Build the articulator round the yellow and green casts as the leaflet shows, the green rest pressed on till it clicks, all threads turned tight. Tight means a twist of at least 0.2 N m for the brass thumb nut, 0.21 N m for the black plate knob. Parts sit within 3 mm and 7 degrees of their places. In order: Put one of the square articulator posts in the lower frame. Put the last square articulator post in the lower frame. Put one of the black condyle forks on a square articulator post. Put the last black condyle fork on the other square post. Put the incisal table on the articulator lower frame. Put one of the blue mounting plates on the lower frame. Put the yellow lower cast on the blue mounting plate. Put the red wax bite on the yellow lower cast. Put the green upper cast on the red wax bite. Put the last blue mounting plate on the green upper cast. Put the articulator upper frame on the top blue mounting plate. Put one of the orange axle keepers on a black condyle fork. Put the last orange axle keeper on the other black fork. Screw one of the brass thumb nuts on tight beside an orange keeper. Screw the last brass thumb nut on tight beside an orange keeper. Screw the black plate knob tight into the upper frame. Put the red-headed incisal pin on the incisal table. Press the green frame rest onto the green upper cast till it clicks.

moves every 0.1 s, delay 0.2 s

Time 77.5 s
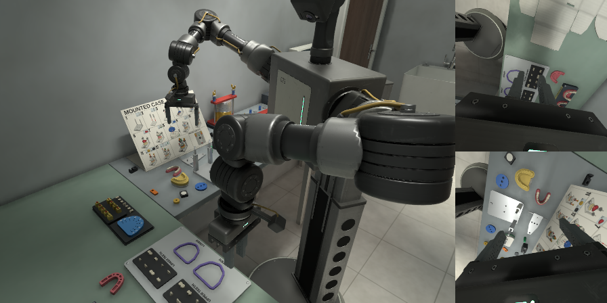C529 R453629531500600500400500509110e472536581 L515629356500600500439500421028e568542325

B500500554
L499499501 B500500550
R500500501 B500500543
B500500537
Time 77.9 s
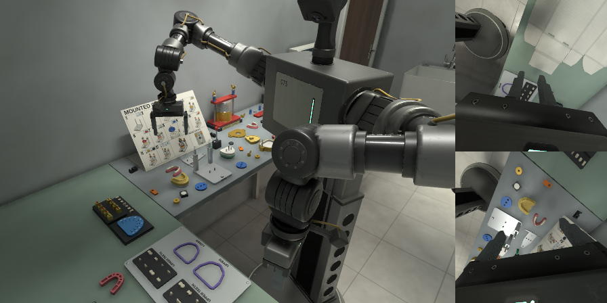C529 R446629506500600500400500491110e457536561 L539629345500600500454500411028e593542324

R500500501 B500500530
L499500501 B500500523
R500500502 B500500516
R500500502 B500500509
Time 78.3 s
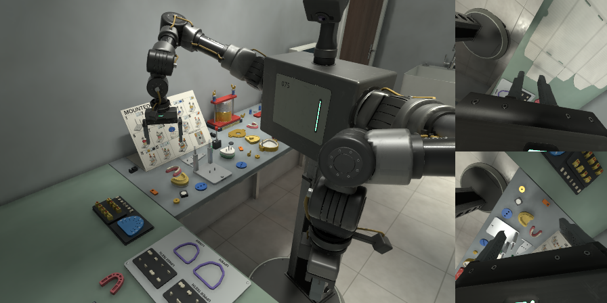C529 R444629494500600500402500482110e450536549 L550629342500600500462500408028e607542326

L499499501
hold
hold
L500500500
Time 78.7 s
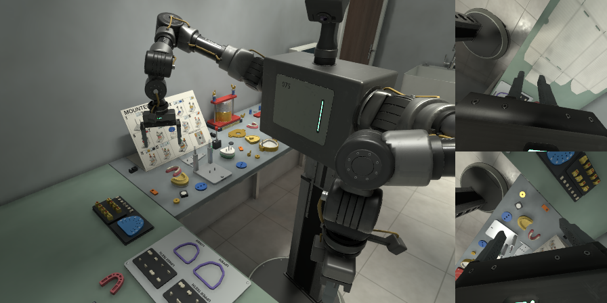C529 R444629491500600500402500480110e449536547 L553629341500600500464500407028e609542326

hold
hold
R498502502500505500460
R495504505500512500460
R490508509500523500460
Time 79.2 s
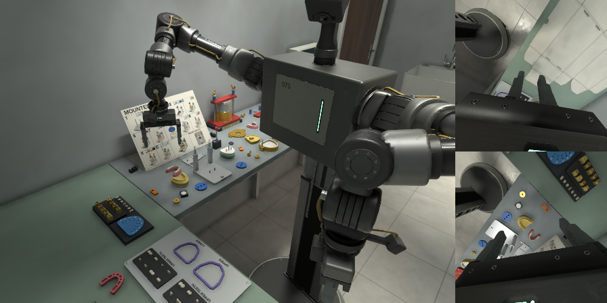C529 R444629491500600500402500482105e449536548 L553629341500600500464500407028e609542326

R486512513500533500460
R482515517500541500462
R480517519500546500500
R479517519500549501500e499521516
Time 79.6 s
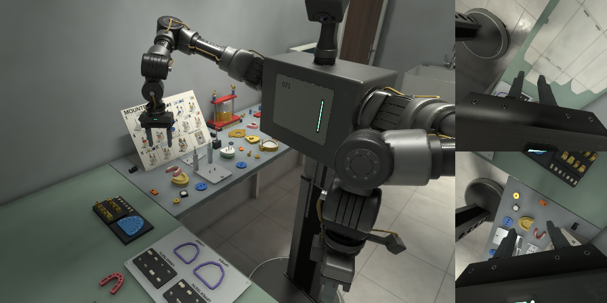C529 R439633495500600499402501520047e448541552 L553629341500600500464500407028e609542326

R479518519500550501500
R479518519500550500500
R479518520500549500500
R479517519500549500500
